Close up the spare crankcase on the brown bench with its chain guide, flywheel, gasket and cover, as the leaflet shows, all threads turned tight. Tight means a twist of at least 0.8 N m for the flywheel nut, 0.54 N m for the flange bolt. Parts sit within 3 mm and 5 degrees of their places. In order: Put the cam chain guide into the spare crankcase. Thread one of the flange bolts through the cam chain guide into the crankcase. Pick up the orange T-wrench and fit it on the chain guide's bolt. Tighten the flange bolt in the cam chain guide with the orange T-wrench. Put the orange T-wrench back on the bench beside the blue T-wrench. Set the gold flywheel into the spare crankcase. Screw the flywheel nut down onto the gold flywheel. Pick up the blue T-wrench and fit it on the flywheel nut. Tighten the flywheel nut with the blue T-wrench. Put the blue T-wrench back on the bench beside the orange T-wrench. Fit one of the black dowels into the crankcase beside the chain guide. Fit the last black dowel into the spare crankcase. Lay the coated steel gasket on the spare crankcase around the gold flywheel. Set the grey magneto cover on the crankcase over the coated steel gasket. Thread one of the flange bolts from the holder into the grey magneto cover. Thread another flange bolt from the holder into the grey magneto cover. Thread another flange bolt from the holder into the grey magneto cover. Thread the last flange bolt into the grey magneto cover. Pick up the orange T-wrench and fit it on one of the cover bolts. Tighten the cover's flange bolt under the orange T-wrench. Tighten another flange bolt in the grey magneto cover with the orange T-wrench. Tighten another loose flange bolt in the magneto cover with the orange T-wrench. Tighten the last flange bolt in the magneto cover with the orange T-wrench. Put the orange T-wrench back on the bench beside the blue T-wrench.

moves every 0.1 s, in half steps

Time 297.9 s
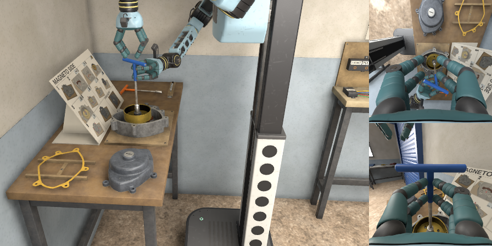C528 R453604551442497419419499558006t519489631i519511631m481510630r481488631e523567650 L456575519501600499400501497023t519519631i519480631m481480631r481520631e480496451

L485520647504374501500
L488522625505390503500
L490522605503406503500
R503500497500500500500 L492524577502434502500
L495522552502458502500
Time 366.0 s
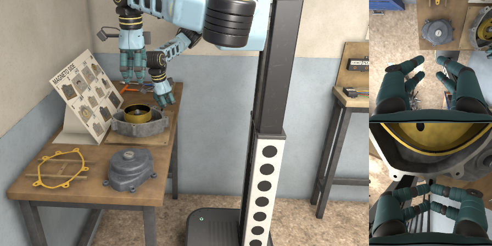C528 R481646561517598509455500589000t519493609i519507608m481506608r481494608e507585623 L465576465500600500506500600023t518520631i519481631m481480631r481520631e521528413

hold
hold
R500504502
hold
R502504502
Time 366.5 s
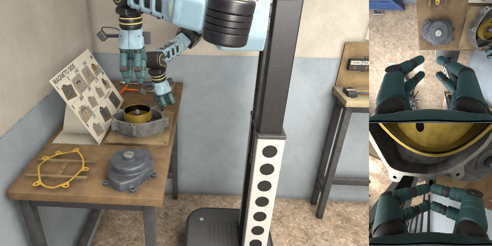C528 R481647561517598509455500589000t519493609i519507608m481506608r481494608e507585623 L465577465500600500506500600023t518520631i519481631m481480631r481520631e521528413

hold
Rt500502499i500497499
R503500503
hold
Rt500502499r500503498
hold
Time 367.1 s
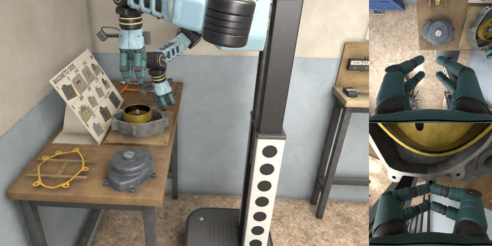C528 R481647561518598509455500589000t519493608i519506608m481506608r481494608e508585623 L465576465500600500506500600023t518520631i519481631m481480631r481520631e521528413

hold
R502496502t500501499i500499499m500499499r500501499
R502494502
R502490502
R500488502
R500476502
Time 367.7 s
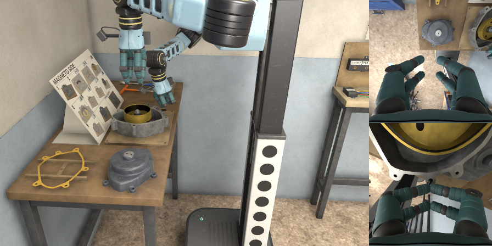C528 R481646561518598509455500589000t519493608i519506608m481507608r481493608e507585623 L465576465500600500506500600023t518520631i519481631m481480631r481520631e521528413

R500462502
R502450502
R502448502i500499499
R502462502e481484508
R502478502e481484508
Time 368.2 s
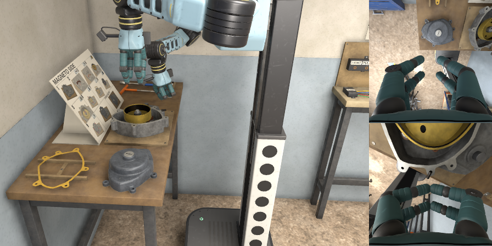C528 R481637561517598508455500589000t519493608i519506608m481507608r481493608e505583625 L465577465500600500506500600023t518520631i519481631m481480631r481520631e521529413

hold
R502496502
hold
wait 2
Rt500499503i500501503m500500503r500500503
Rt500487515i500513515m500512515r500488515
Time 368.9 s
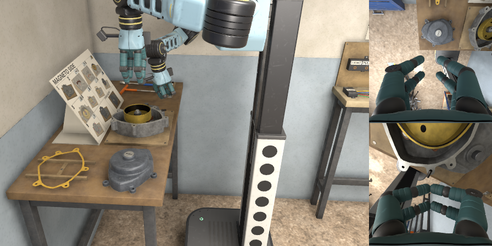C528 R481636561518598509455500589000t519493609i519507609m481507609r481493609e504581626 L465576465500600500506500600023t518520631i519481631m481480631r481520631e521529413

Rt500467523i500535524m500535524r500466524
Rt500451519i500551520m500551520r500449520
Rt500457508i500547509m500547509r500453509
hold
Rt500489499i500516498m500516498r500484498
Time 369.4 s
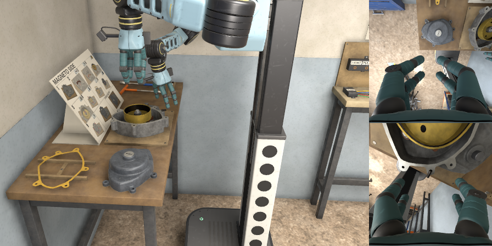C528 R481636561518598509455500589103t518440632i519559632m481559632r481441632e504581626 L465577465500600500506500600023t518520631i519481631m481480631r481520631e521529413

Rt500494499i500507499
hold
Re487486505
Re464460514
Re445436518
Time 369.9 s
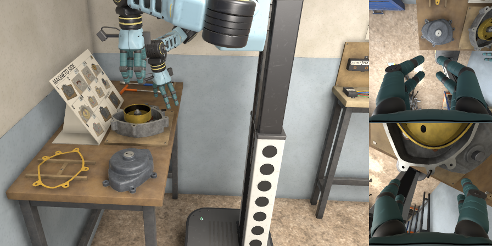C528 R481636561517598509455500589111t518434631i519566631m481566631r481434631e502579626 L465576465500600500506500600023t518520631i519481631m481480631r481520631e521529413

Re436422516
Re435414510
Re437410501
Re439406493
R507498492494502499500t500507500i500493500m500493500r500507500e450416488
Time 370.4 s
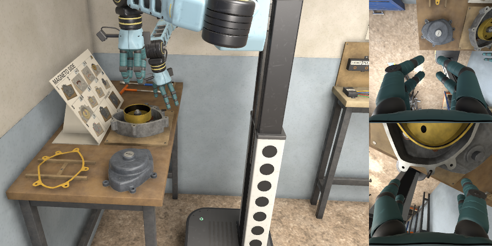C528 R481636561517598509455500589111t518434631i519566631m481566631r481434631e488562628 L465577465500600500506500600023t518520631i519481631m481480631r481520631e521529413

R524496458474508493500t500512500i500488500m500488500r500512500e477456497
R544492419452516486500t500511500i500489500m500489500e504498509
R559486395438522481500t500511499i500489499m500489499r500510499e523528520
R561476386432526478500t500511500i500489500m500489500r500510500
R559464387431528474500t500511500i500489500m500489500r500511500
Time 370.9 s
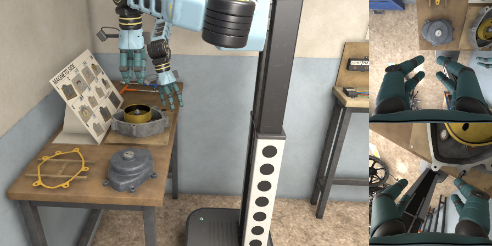C528 R489634544525594477466531589083t518451631i519551631m481551631r481449631e488559629 L465577465500600500506500600023t518520631i519481631m481480631r481520631e521529413

R554452392432532472500t500512500i500488500m500488500r500512500
R546442400436536469500t500511500i500489500m500489500r500511500
R539434408440538468500t500511500i500489500m500489500r500511500
R529426418441540466500t500512500i500488500m500488500r500511500
R521420426445542463500t500512500i500488500m500488500r500512500
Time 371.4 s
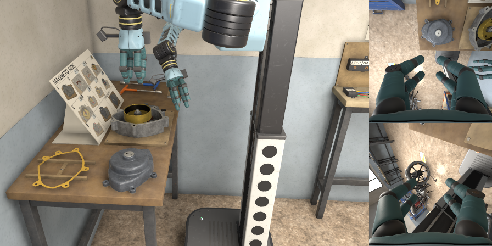C528 R499622522532567432498572570050t518469631i519535631m481535631r481465631e496569632 L465577465500600500506500600023t518520631i519481631m481480631r481520631e521529413

R511416436447544462500t500512500i500488500m500488500r500512500
R501416447450546460500t500506500i500487500m500487500r500513500
R491416457452548457500t500506500i500494500m500494500r500506500
R482420465456548456500i500494500m500494500r500506500
R471424478458550456500t500504499i500496499m500496499r500504499
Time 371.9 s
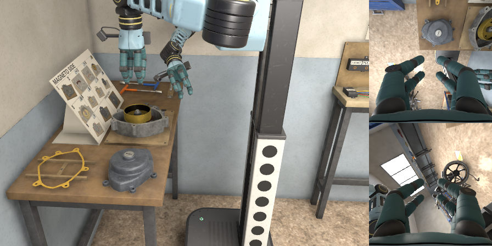C528 R498603509519530406540585535023t518481631i519521632m481521631r481478632e506577635 L465576465500600500506500600023t518520631i519481631m481480631r481520631e521529413

R464430487462550455500t500506498i500490497m500490497r500510497
R456438497463552453500t501500500i500499500m500499500r500502500
R450448505465552452500t500498500
R446458516469552451500t500497501i500503501
R442468525471554451500
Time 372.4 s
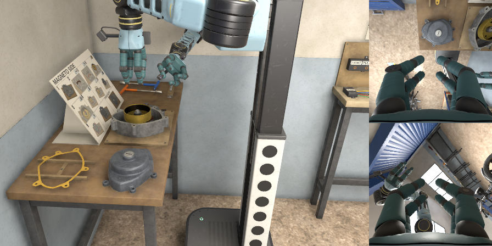C528 R488590508488503401572569494019t519482631i519517631m481517631r481483631e516583636 L465577465500600500506500600023t518520631i519481631m481480631r481520631e521529413

R442480533475554450500e533510509
R441490539477556450500e530508508
R443504547481556449500
R446514555483556448500
R452526562487556448500
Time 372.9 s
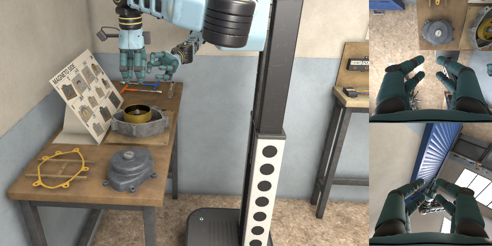C528 R474589517451500413581535454020t519482631i519518631m481518631r481482631e522584638 L465576465500600500506500600023t518520631i519481631m481480631r481520631e521529413

R458536569489556449500
R463548576493558448500
R473556582495558448500
R484564587499558449500
R495570591501558449500
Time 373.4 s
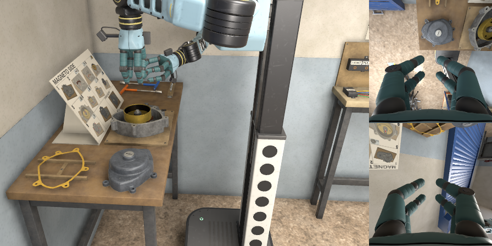C528 R465599533423520439563504422020t519482631i519518631m481518631r481482631e530585640 L465577465500600500506500600023t518520631i519481631m481480631r481520631e521529413

R509574596505558450500
R522576600509558449500
R537576605513556448500e536500505
R545574605518556449500
R552570597522556450500
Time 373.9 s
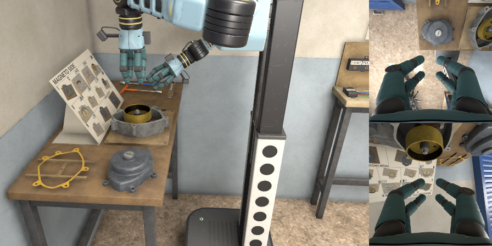C528 R469614552418549471530492405020t519482631i519518631m481518631r481482631e538585641 L465576465500600500506500600023t518520631i519481631m481480631r481520631e521529413

R553562583523552454500
R547554555518536468500
R537546529
R525540503
R515536486
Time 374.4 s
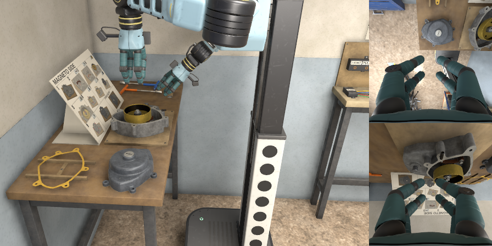C528 R478627566429570499502500400020t519482631i519518631m481518631r481482631e543588638 L465577465500600500506500600023t518520631i519481631m481480631r481520631e521529413

R511532475
R511532473
R509528474
R509526477
R507520484
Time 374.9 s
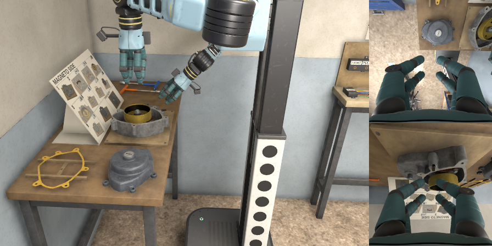C528 R480634560429570500501501400020t519482631i519518631m481518631r481482631e544591633 L465577465500600500506500600023t518520631i519481631m481480631r481520631e521528413

R506516490
hold
R502504500
hold
R502500502
R502500502
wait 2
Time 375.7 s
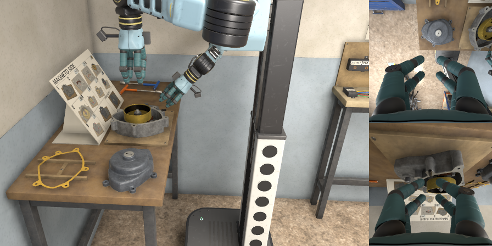C528 R480637559429571499501500400020t519482631i519518631m481518631r481482631e544592631 L465577465500600500506500600023t518520631i519481631m481480631r481520631e521528413

R498506502
R497512503
R494516501
R494516501
R492516502
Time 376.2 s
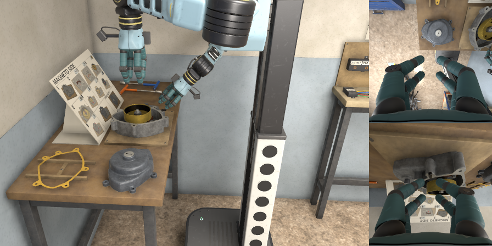C528 R479639559429570499501501400020t519482631i519518631m481518631r481482631e543592631 L465577465500600500506500600023t518520631i519481631m481480631r481520631e521528413

R495516503
R497516503
R498514502
R498512502
R498510502
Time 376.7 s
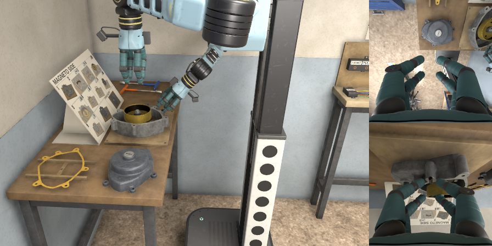C528 R478642559429570500501501400020t519482631i519518631m481518631r481482631e543592630 L465577465500600500506500600023t518520631i519481631m481480631r481520631e521528413

R500506500
hold
R502502502
hold
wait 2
R502502502
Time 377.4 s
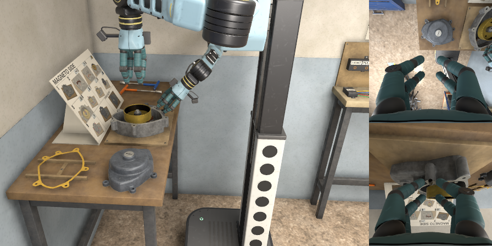C528 R477643559429571499501500400020t519482631i519518631m481518631r481482631e543593630 L465576465500600500506500600023t518520631i519481631m481480631r481520631e521528413

hold
R502502502
hold
Rt500505500i500495500m500494500r500506500
hold
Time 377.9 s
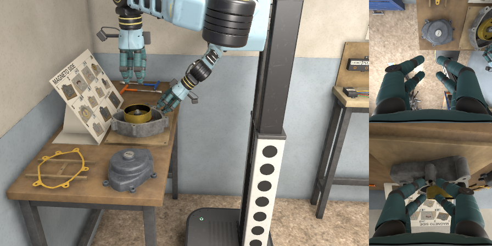C528 R477644559429571499501500400015t519484631i519516631m481516631r481484631e543593630 L465577465500600500506500600023t518520631i519481631m481480631r481520631e521528413

Rt500505500i500495500r500506500
Rt500505500i500495500m500494500r500506500
Rt500505500i500495500m500494500r500506500
Rt500505500i500495500m500494500r500506500
Rt500500499i500499500m500494500r500506500
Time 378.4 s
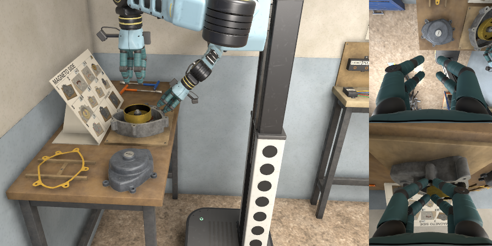C528 R478644559429571499501500400005t519489632i519511632m481508631r481493632e543593630 L465576465500600500506500600023t518520631i519481631m481480631r481520631e521528413

Rt500504498i500495498m500496498r500504498
Rt500506497i500491496m500493496r500507496
hold
Rt500506498i500491496m500493496r500507496
Rm500493497
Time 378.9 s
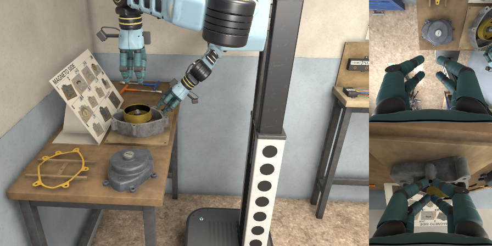C528 R477644559429571499501500400003t519490631i519510631m481506630r481494630e543593630 L465577465500600500506500600023t518520631i519481631m481480631r481520631e521528413

hold
hold
R502498502t500509497i500486494m500489495r500511495
R502496502t500512495i500482491m500484492r500516492
R502492502
R502488502i500481491
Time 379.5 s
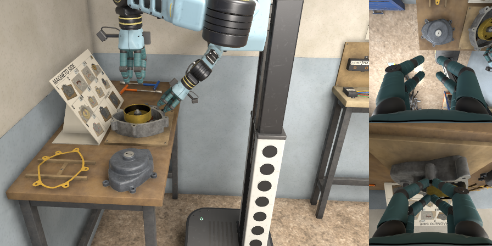C528 R478643559429571499501500400002t519491631i519510631m481506630r481495630e543593630 L465577465500600500506500600023t518520631i519481631m481480631r481520631e521528413

R502486502
R502486502
R502490502
R502494502
hold
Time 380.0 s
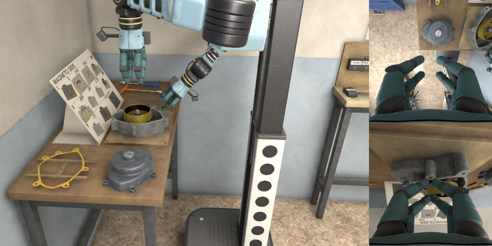C528 R478641559429571499501500400002t519491631i519510631m481506630r481495630e543592631 L465577465500600500506500600023t518520631i519481631m481480631r481520631e521528413

hold
R502488502
R502476502496504499500
R501470506480520500500e505496505
R500472510459538501500
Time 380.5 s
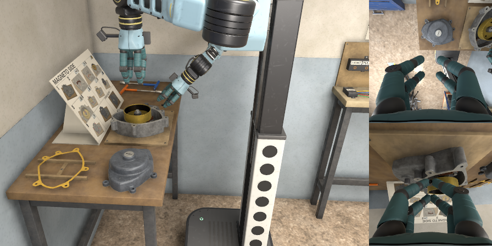C528 R478637559429571499495494400002t519491631i519510631m481506630r481495630e543592631 L465576465500600500506500600023t518520631i519481631m481480631r481520631e521528413

R499480513445552500500
R499490515438558499500
R499498515438560499500
R501502514438560499500
R503504512438560499500
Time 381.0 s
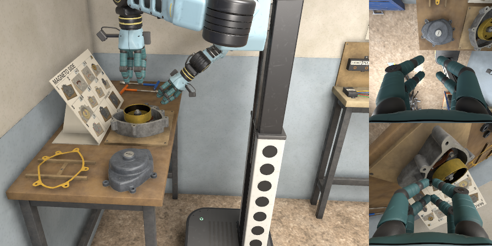C528 R477636562429571498460457419002t519491631i519510631m481506630r481495630e550592631 L465576465500600500506500600023t518520631i519481631m481480631r481520631e521528413

R504504511436560499500
R506506509436560499500
R508508509438560497500
R508510507438560497500e541498483
R507510505438560497500
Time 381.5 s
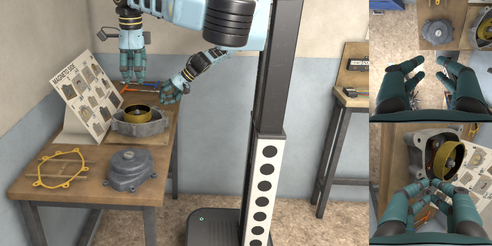C528 R478637563429571496433432470002t519491631i519510631m481506630r481495630e560591628 L465576465501600500506500600023t518520631i519481631m481480631r481520631e521528413

R507510505438560497500
R507510503438560497500
R508512500438560497500
R507512496438560497500
R507512494436560497500
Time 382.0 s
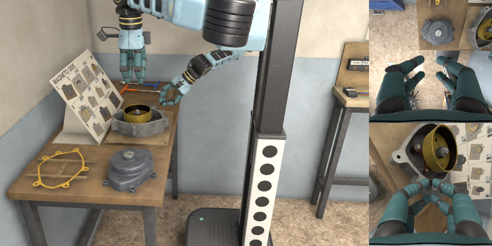C528 R479640563429570495434436539002t519491631i519510631m481506630r481495630e570590621 L465576465500600500506500600023t518520631i519481631m481480631r481520631e521528413

R507510494436560497500e540494457
R507510492438558495500e539494455
R504510491438558495500e536494449
R502510491438558495500
R502510489438560495500
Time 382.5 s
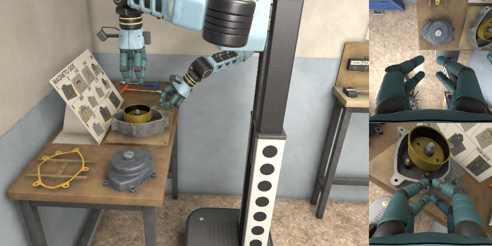C528 R479642561429570493460468586002t519491631i519510631m481506630r481495630e578589611 L465576465500600500506500600023t518520631i519481631m481480631r481520631e521529413

R502508489437560493500
R502506489441556494500
R500504492458540497500
hold
R502502502492508500500
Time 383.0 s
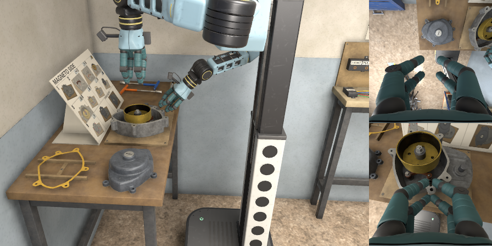C528 R479644559429570492489499599002t519491631i519510631m481506630r481495630e584587598 L465577464500600500506500600023t518520631i519481631m481480631r481520631e521528413

hold
hold
hold
hold
R504502501
R507506503
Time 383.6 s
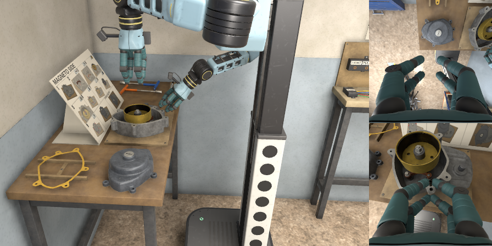C528 R479644559429570492489500599002t519491631i519510631m481506630r481495630e584586598 L465576465500600500506500600023t518520631i519481631m481480631r481520631e521529413

R510510506
R510512506
R507512505
R505510503t500510496i500481490
R502508502
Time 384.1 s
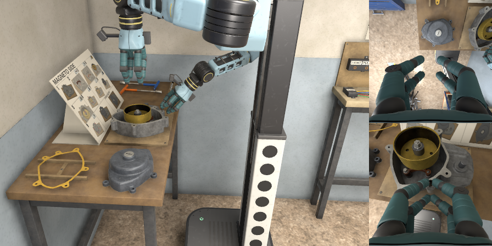C528 R481646560429570492489500599002t519491631i519510631m481506630r481495630e585586598 L465576465500600500506500600023t518520631i519481631m481480631r481520631e521529413

hold
hold
hold
hold
R501502504
hold
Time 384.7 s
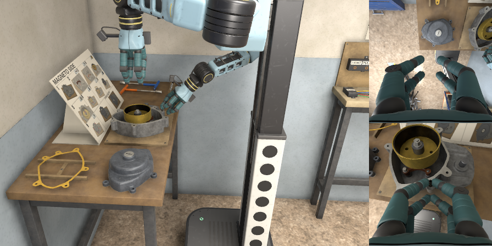C528 R481647560429570492489500599002t519491631i519509631m481506630r481495630e585586598 L465576465500600500506500600023t518520631i519481631m481480631r481520631e521528413

R502504502e495504507
R502504502e495502507
Re497502505
R500502502
R500502502
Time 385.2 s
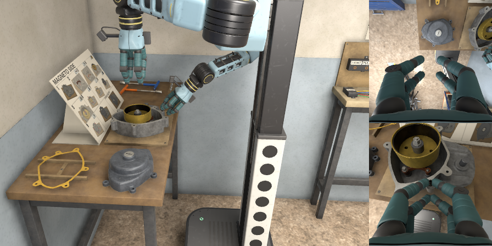C528 R481648560429570492489500599002t519491631i519509631m481506630r481495630e584586599 L465576465500600500506500600023t518520631i519481631m481480631r481520631e521528413

R500502502
hold
R502502502
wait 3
R500502502
R500506502
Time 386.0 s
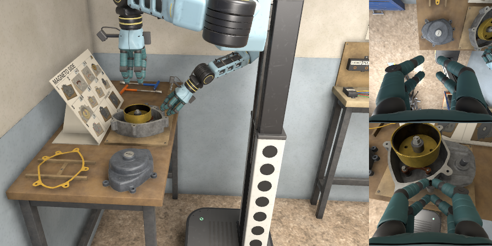C528 R481648560429570492489500599002t519491631i519509631m481506630r481495630e584587599 L465576465500600500506500600023t518520631i519481631m481480631r481520631e521529413

R500508502
R500508502
hold
hold
hold
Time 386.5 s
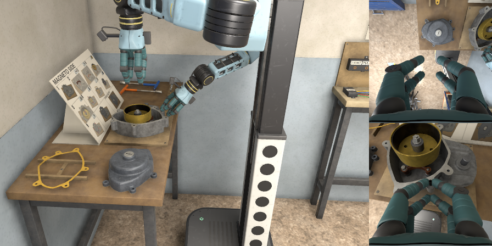C528 R481649559428569492489500599002t519491631i519509631m481506630r481495630e584587598 L465576465500600500506500600023t518520631i519481631m481480631r481520631e521528413

R503500503
R503498503t500508496i500486493m500488494r500512494
Rt500503499i500495498m500496498r500504498
Rt500499500i500501500m500501500r500499500
Rt500497500i500503500m500503500r500497500
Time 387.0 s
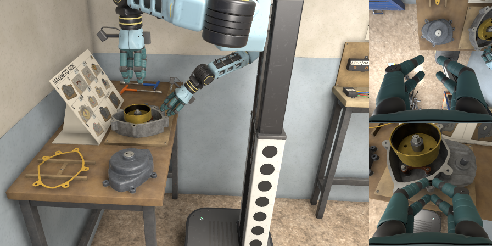C528 R481649560429570492489500599005t519490631i519511631m481507631r481493631e584587599 L465576465500600500506500600023t518520631i519481631m481480631r481520631e521528413

Rt500495500i500505500m500505500r500495500
Rt500493500i500508500m500508500r500492500
Rt500495500i500505500m500508500r500492500
Rt500498500i500502500
R500498502
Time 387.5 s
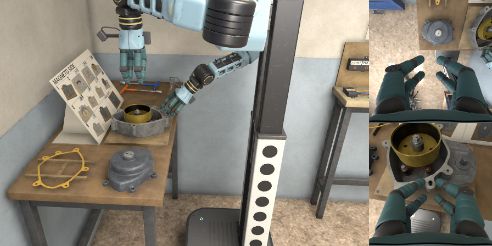C528 R481649560429570492489500599018t519483631i519517631m481516631r481484630e584587599 L465576465500600500506500600023t518520631i519481631m481480631r481520631e521529413

R500494502r500498501
R500486502
R502478502
R502472502
R502474502
